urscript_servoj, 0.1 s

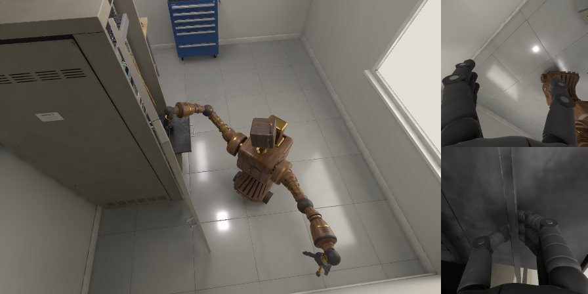R joints 15 121 70 110 -104 -156, 366 -703 964, 15 -13 -98, -69 70 -20, 0, tips 0 -7 144, 23 7 146, 0 7 146, -23 7 146. L joints -44 140 16 -29 109 -131, 508 687 932, 0 0 -100, 0 -100 0, 126, tips 0 76 145, 23 -74 147, 0 -74 147, -23 -74 147. Torso joints 341. Camera 951 321 2438, -41 -34 -85, -62 79 -1
servoj([0.2649, 2.1087, 1.2131, 1.9182, -1.8139, -2.7166]) # right
rq_move(255) # right
set_thumb([0.000, -0.007, 0.144]) # right
set_index([0.023, 0.007, 0.146]) # right
set_middle([0.000, 0.007, 0.146]) # right
set_ring([-0.023, 0.007, 0.146]) # right
servoj([-0.7724, 2.4360, 0.2794, -0.5142, 1.9079, -2.2949]) # left
rq_move(0) # left
set_thumb([0.000, 0.076, 0.145]) # left
set_index([0.023, -0.074, 0.147]) # left
set_middle([0.000, -0.074, 0.147]) # left
set_ring([-0.023, -0.074, 0.147]) # left
set_torso([0.341])

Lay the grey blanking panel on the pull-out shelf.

servoj([0.3002, 2.0685, 1.2529, 1.8747, -1.8212, -2.6902]) # right
set_thumb([0.000, 0.019, 0.127]) # right
set_index([0.023, -0.011, 0.137]) # right
set_middle([0.000, -0.009, 0.138]) # right
set_ring([-0.023, -0.010, 0.137]) # right
servoj([-0.7732, 2.4356, 0.2783, -0.5141, 1.9077, -2.2955]) # left
